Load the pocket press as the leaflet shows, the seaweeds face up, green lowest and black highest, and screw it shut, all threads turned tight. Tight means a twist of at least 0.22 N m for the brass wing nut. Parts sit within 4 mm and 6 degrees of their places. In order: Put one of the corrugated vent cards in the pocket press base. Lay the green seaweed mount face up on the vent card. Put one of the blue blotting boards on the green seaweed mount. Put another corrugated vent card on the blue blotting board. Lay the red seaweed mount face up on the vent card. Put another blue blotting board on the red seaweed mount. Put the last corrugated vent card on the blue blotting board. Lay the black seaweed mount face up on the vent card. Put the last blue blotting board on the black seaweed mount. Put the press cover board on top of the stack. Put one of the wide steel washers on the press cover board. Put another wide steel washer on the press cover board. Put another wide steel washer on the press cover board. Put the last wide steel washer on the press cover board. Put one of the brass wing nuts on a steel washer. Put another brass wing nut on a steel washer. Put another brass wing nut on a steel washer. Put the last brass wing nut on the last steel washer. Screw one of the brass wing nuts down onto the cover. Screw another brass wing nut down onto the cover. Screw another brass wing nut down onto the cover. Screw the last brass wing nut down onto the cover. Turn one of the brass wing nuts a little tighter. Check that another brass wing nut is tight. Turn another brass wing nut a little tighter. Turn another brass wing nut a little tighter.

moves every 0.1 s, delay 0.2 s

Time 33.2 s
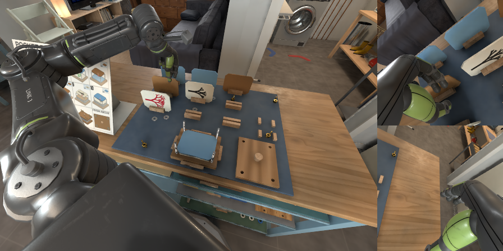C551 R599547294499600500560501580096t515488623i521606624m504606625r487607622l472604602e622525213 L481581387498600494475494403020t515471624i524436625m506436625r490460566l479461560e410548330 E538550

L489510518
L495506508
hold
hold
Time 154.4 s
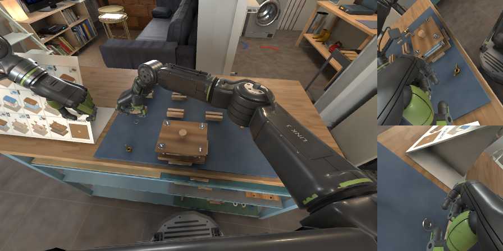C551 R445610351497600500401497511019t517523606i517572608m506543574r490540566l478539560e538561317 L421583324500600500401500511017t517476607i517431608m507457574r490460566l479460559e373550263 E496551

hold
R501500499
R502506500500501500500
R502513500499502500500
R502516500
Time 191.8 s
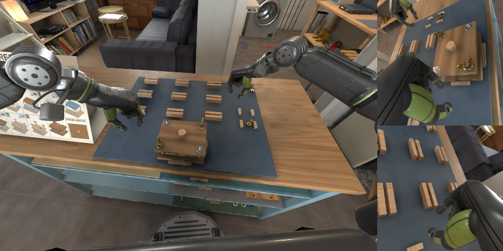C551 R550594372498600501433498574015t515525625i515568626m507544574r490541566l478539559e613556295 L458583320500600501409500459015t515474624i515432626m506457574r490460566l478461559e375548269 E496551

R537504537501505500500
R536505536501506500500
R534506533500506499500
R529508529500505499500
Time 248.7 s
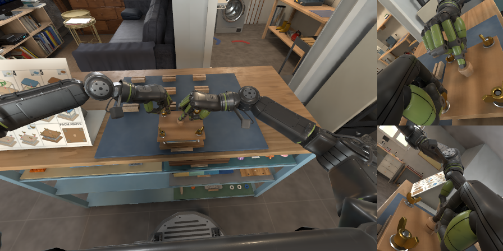C551 R495594336428570495430428496000t521544580i517549625m506544575r490540566l478539560e602587294 L479596346530594513414533461000t521456580i516448626m506456574r490460566l478461559e385555284 E496551

Ri501493497 L486499503i500504499
L487499508i501507498
Ri501494497 L489499513i500506498
L490500518i500506498
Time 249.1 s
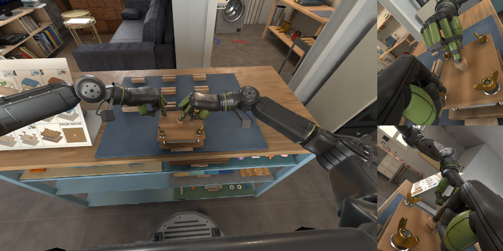C551 R495594336428570496430428496000t521544580i517549625m506544575r490540566l478539560e602587294 L474596344530595512414533461000t521456580i516445627m506456574r490460566l478461559e382556281 E496551

Ri501494497 L495500521e506498508
Ri501495498 L503500517i500501500
R500508499 L509499513i500501500
L512499508i500501500
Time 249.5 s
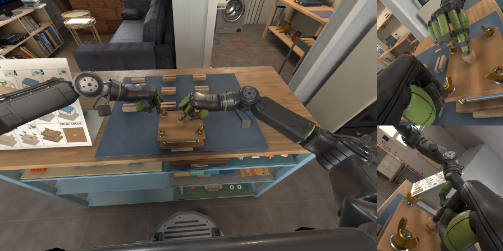C551 R495594336428570496430428496000t521544580i517549625m506544575r490540566l478539560e602587294 L472596349530595513414533461000t521456580i517454624m506456574r490460566l478461559e384556282 E496551

Ri500496498 L514499502i499498500
Ri500497498 L514499497i499497501
L513499492i499495501
Ri500498499 L511499488i499495501
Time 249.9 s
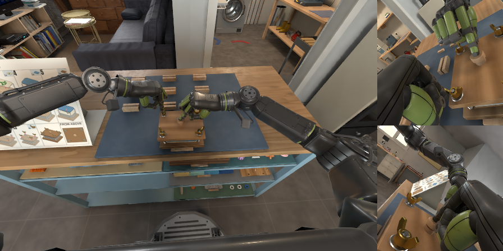C551 R495594336428570496430428496000t521544580i517549625m506544575r490540566l478539560e602587294 L476596352530595513414533461000t521456580i518457623m506456574r490460566l478461559e387556286 E496551

L508500485i499495501
L504500485i499497501
Ri500498499 L499500484i499497501
L494500485i499497501
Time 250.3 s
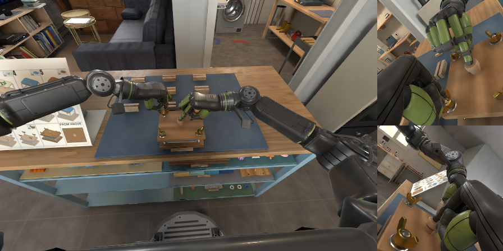C551 R495594336428570495430428496000t521544580i517550625m506544575r490540566l478539560e602587294 L480596349530594513414533461000t521457580i518454624m506456574r490460566l478461559e387555286 E496551

L489500489
L486499494
L486499500i500502499
L487499505
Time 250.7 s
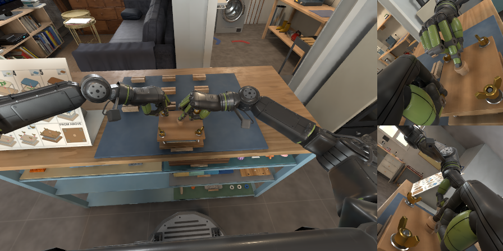C551 R495594336428570495430428496000t521544580i517550625m506544575r490540566l478539560e602587294 L478596344530594513414533461000t521456580i517448626m506456574r490460566l478461559e384554283 E496551

Ri500498499 L489500510i500505498e500499500
L491499514i500502499
L496499515
L501500514i500499500
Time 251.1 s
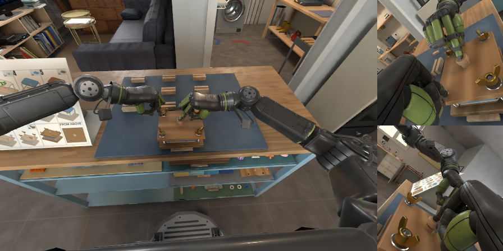C551 R495594336428570496430428496000t521544580i517551625m506544575r490540566l478539560e602587294 L473596345530595513414533461000t521456580i517453624m506456574r490460566l478461559e382555281 E496551

L504500511i499496501
L504499506
Li499494502
hold
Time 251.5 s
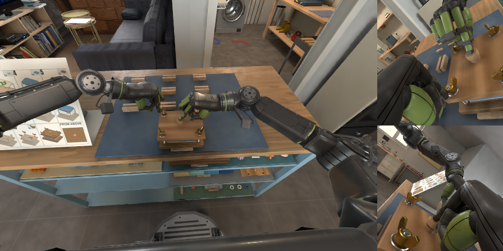C551 R495594336428570496430428496000t521544580i517551625m506544575r490540566l478539560e602587294 L472596350530595513414533461000t521457580i518456623m506456574r490460566l478461559e384556283 E496551

hold
Li499496501
L502499501
L503499502i499495501
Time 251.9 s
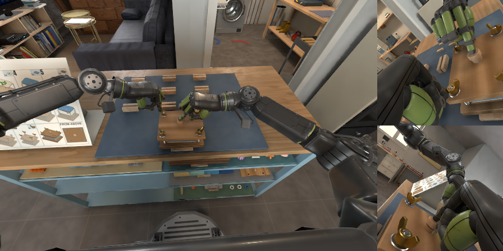C551 R495594336429570496430428496000t521544580i517550625m506544575r490540566l478539560e602587294 L473596351530595513414533461000t521456580i518455623m506456574r490460566l478461559e385556284 E496551

L505499503i498492503
L506499503i498491503
L507499501
L507500500
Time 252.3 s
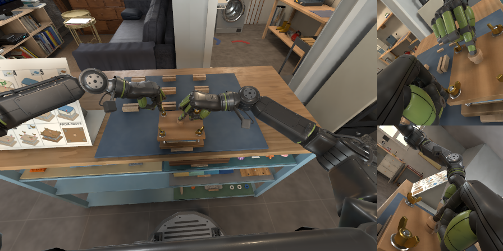C551 R495594336429570496430428496000t521544580i517550625m506544575r490540566l478539560e602587294 L474596352530595513414533461000t521457580i518455624m506456574r490460566l478461559e386556285 E496551

Ri500498499 L507500499
L506500498
L506499496
L506499495i499498501
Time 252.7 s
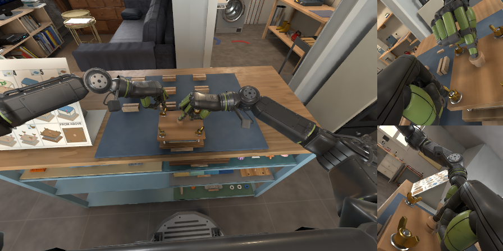C551 R495594336429570495430428496000t521544580i517551625m506544575r490540566l478539560e602587294 L476596352530595513414533461000t521456580i517450625m506456574r490460566l478461559e387556286 E496551

L505499495
L504499494
Ri500499499 L504500493i499497501
L503500493i499497501
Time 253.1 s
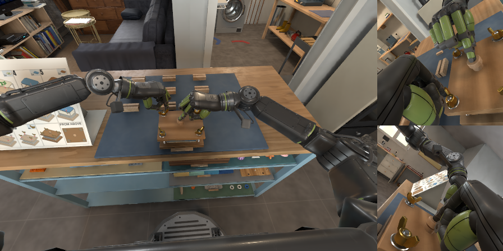C551 R495594336428570495430428496000t521544580i517551625m506544575r490540566l478539560e602587294 L478596351530594513414533461000t521456580i517450625m506456574r490460566l478461559e387555286 E496551

L502499493
L501499493i500501500
Ri500498499 L500499493i500503499
Ri500498499 L500500493
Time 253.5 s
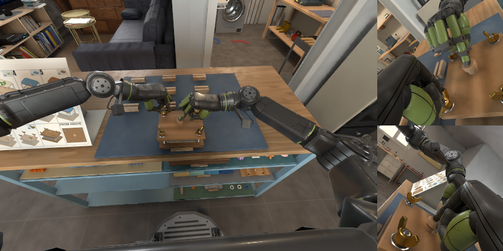C551 R495594336428570495430428496000t521544580i517551625m506544575r490540566l478539560e602587294 L479596348530594513414533461000t521456580i516446626m506456574r490460566l478461559e387555286 E496551

Ri500498499 L499500494i500504499
Ri500498499 L498499494i500504499
Ri500498499 L496499494i501505499
Ri500498499 L495499494i501506498
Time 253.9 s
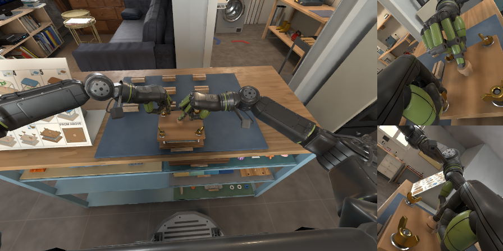C551 R495594336428570495430428496000t521544580i517551625m506544575r490540566l478539560e602587294 L479596346530594513414533461000t521456580i516447626m506456574r490460566l478461559e386554285 E496551

Ri500498499 L495499496i501507498
Ri500498499 L494499497
L494499498i501506498
L493500499i501508497
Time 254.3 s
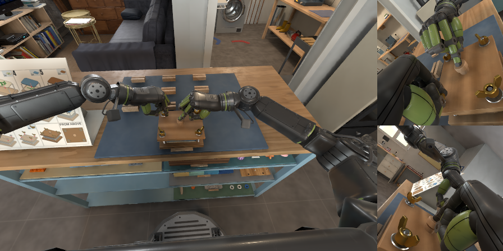C551 R495594336428570495430428496000t521544580i517551625m506544575r490540566l478539560e602587294 L478596344530595513414533461000t521456580i517449625m506456574r490460566l478461559e384554283 E496551

L493500500
L493499501e498499497
Ri500497499 L493499502i501506498e498496498
R499508499 L494499503i501506498e499498499
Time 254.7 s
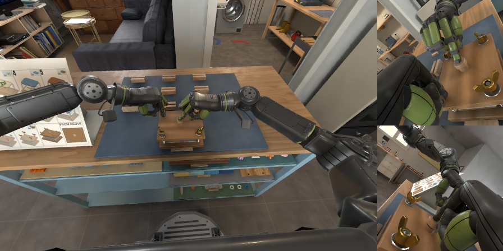C551 R495594336428570495430428496000t521544580i517551625m506544575r490540566l478539560e602587294 L476596344530594513414533461000t521456580i517453624m506456574r490460566l478461559e383555281 E496551

L494500504i501504498
L495499506i500501500
R498507499 L496500506
Ri501496498 L497499506
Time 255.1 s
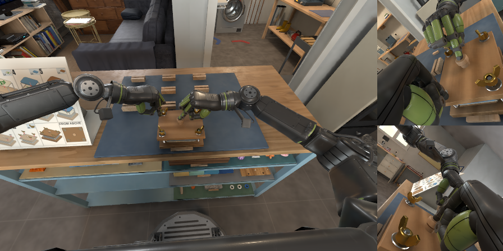C551 R495594336428570496430428496000t521544580i517552626m506544575r490540566l478539560e602587294 L473596345530595513414533461000t521457580i518456623m506456574r490460566l478461559e382554281 E496551

R498508499 L497499506
Ri501495498 L498499507i500499500
L499500507
L500500507
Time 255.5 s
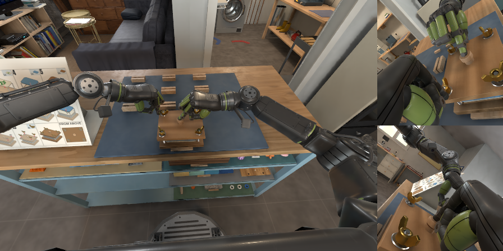C551 R495594336428570496430428496000t521544580i517551626m506544575r490540566l478539560e602587294 L472596347530595513414533461000t521457580i518457623m506456574r490460566l478461559e383555281 E496551

L501499506i499497501
L503499506i499496501
L504499506
L504500505i499496502
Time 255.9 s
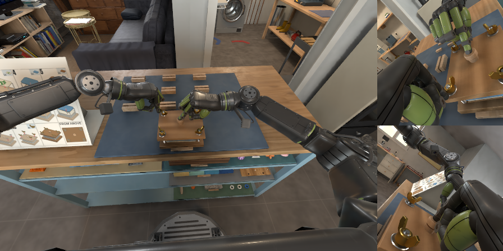C551 R495594336428570496430428496000t521544580i517551625m506544575r490540566l478539560e602587294 L472596350530595513414533461000t521457581i518457623m506456574r490460566l478461559e384555283 E496551

L505500503i499495502
L506500503i499494502
L507500502i498491503
L507500501i498490503
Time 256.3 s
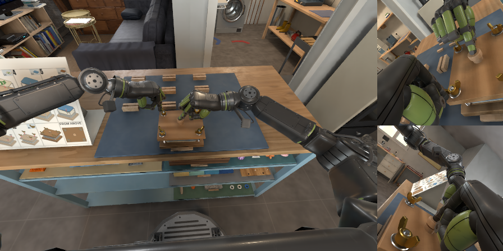C551 R495594336428570496430428496000t521544580i517551625m506544575r490540566l478539560e602587294 L474596352530594513414533461000t521456580i518458622m506456574r490460566l478461559e385555285 E496551

L507499499
L507499498
L507499497i498491502
L507500495
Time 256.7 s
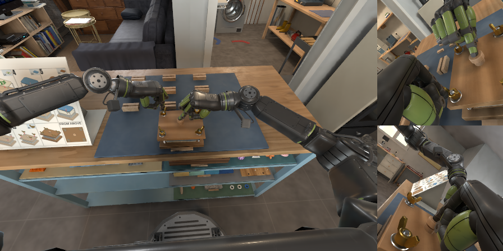C551 R495594336428570496430428496000t521544580i517551625m506544575r490540566l478539560e602587294 L476596352530595513414533461000t521456580i517454624m506456574r490460566l478461559e387555286 E496551

L506500494i498491503
L506500493i498491502
Ri500497498 L505500493
L504499492i499497501
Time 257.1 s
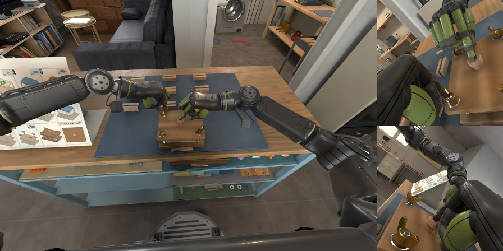C551 R495594336428570495430428496000t521544580i517551625m506544575r490540566l478539560e602587294 L478596351530594513414533461000t521456580i517451625m506456574r490460566l478461559e387555286 E496551

L503499492i499500500
L502499492i500504499
L500500494i501507498
L499500494
